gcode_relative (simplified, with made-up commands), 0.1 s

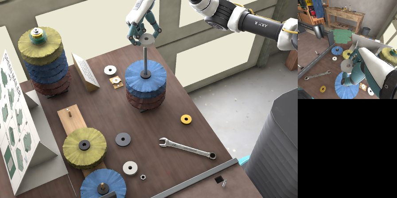R 487 -429 365, -7 49 -87, 98 18 2, 30, tips 16 16 110, 16 77 110, 6 45 63, -10 42 56, -22 42 51. Base. Camera 852 365 1242, -25 -54 -81, -90 43 0

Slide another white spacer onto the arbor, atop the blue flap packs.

G91 G1 X-1.6 Y-5.7 Z-6.6 A0.1 B0.0 C0.5 S14.7
